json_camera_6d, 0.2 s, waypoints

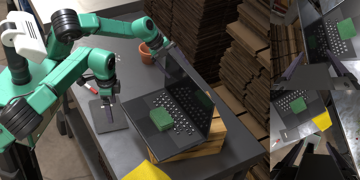R -80 69 1257, 8 69 72, -6 73 -68, 80. L 168 -86 1446, 60 65 47, -79 57 22, 80. Camera 1328, 3 -70 -72
{"right": {"position": [-0.080, 0.069, 1.257], "rotation": [0.995, -0.011, -0.099, -0.060, 0.727, -0.685], "gripper": 0.080}, "left": {"position": [0.168, -0.086, 1.446], "rotation": [0.130, 0.504, -0.854, -0.791, 0.572, 0.218], "gripper": 0.080}}

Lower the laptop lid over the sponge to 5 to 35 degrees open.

{"right": {"position": [-0.062, 0.097, 1.302], "rotation": [0.989, -0.139, -0.050, 0.068, 0.728, -0.682], "gripper": 0.080}, "left": {"position": [0.169, -0.085, 1.448], "rotation": [0.129, 0.504, -0.854, -0.792, 0.571, 0.217], "gripper": 0.080}}
